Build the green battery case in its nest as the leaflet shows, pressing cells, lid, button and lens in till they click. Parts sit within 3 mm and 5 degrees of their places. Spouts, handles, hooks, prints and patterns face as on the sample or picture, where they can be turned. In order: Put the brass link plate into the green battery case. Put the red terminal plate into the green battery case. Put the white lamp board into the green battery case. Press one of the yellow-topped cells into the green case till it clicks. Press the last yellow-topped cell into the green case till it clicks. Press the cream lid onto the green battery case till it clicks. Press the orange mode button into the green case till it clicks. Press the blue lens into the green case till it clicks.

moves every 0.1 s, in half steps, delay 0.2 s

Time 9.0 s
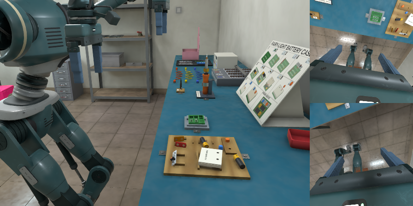C519 R458534404500600501483501401110e400456361 L507511479500600501483501401110e477467546

hold
B500499500
B502496500
B503492501
B505488501
B506485502
B508481502
B509478502
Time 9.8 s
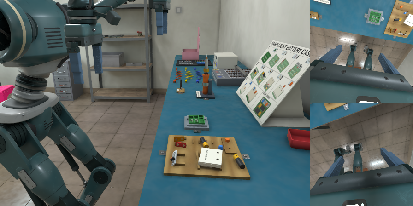C519 R459534400500600501483501401110e402456356 L507511475500600501483501401110e478467542

B510474503
B511472503
B513469503
B514467503
B514465504
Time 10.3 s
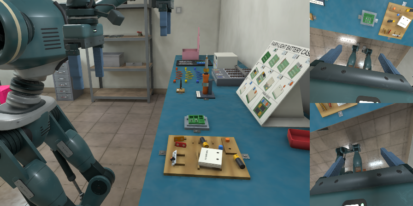C519 R462534387500600501484501401110e406456341 L510511462500600501484501401110e480467528

B514463504
B515462504
B516461504
B516461504
B516461504
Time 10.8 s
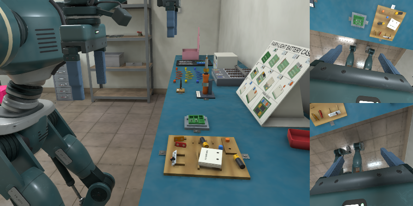C519 R469534365500600501486501401110e413456321 L516511442500600501486501401110e484467508

B515462504
B515462504
B515463504
B515465504
B513467504
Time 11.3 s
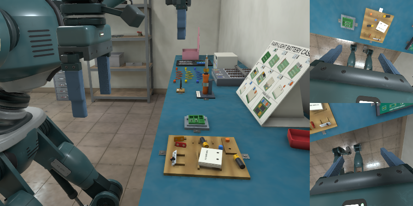C519 R475534347500600501487501401110e420456299 L520511424500600501487501401110e488467488

B512470503
B511472503
B511475503
B509477502
B508481502
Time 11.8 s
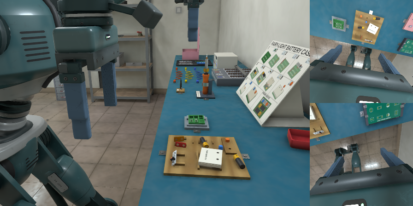C519 R480534330500600501488501401110e426456283 L525511408500600501488501401110e492467472

B506485502
B505488501
B503492500
B501496500
hold
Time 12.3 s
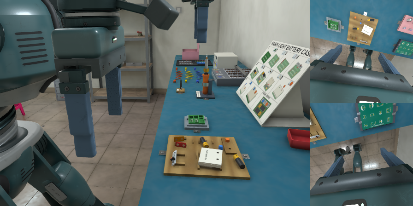C519 R483534322500600501489501401110e429456275 L528511399500600501489501401110e494467465

hold
hold
hold
L497510503500498500460
L495524510500496500460
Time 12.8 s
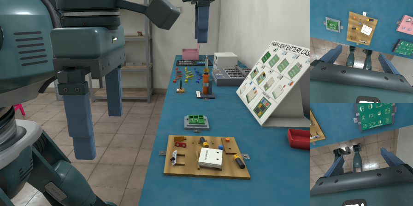C519 R483534321500600501489501401110e429456275 L528511399500600501489501401110e494467465

L491548517500492500460
L487568525500486500460
L482584531500482500460
L481594535500480500460e499532544
L479598536500480500460e498532540
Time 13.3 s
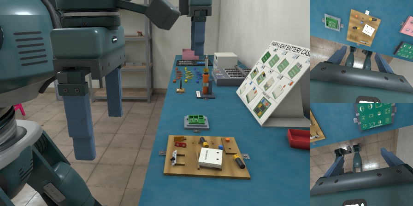C519 R483534321500600501489501401110e429456275 L525523403500600501497501400077e494473472

L479600536498480501460e497534539
L479600534498480501461
L481600533500480500500
L484600530500480500500
L485596526500482500500
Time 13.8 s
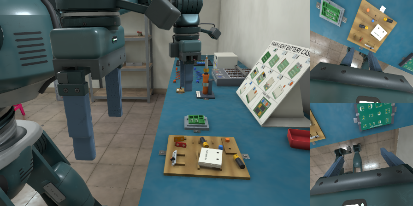C519 R483534321500600501489501401110e429456275 L519552413500600500517500402027e494482482

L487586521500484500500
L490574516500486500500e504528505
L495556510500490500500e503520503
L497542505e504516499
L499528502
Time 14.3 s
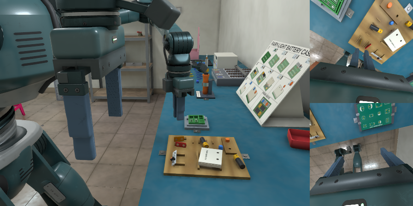C519 R483534321500600501489501401110e429456275 L517573418500600500530500405015e495492484

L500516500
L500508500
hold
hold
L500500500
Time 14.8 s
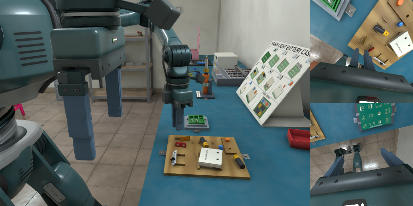C519 R483534321500600501489501401110e429456275 L516578419500600500531500405015e495494484

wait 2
L504500499500508500500
L511500495500520500500
L517500488500538500500
L524500484500554500500
L530500482500566500500
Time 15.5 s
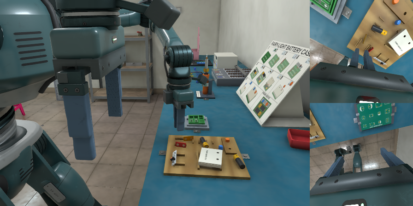C519 R483534321500600501489501401110e429456275 L518578418500600500517500401015e496494483

L533500479499574498500
L535500479499578498500
L535500479500576500500e512504471
L532500480500568500500e512502469
L528500483499558498500
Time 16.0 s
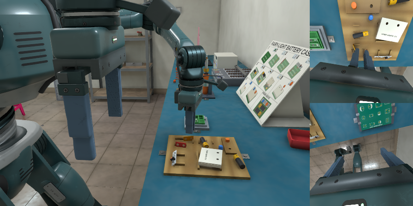C519 R483534321500600501489501401110e429456275 L527578412500600500452500412015e499496476

L527500486499540498500
L526500484500520500500
L523500487500508500500
L516500491
L509500495
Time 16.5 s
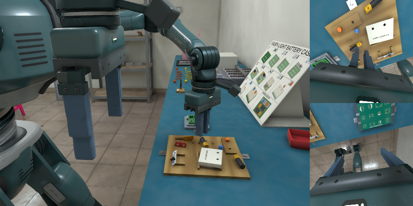C519 R483534321500600501489501401110e429456275 L534578408500600500427500431015e501498470

hold
hold
hold
hold
L499500502500492500500
L495500506500482500500
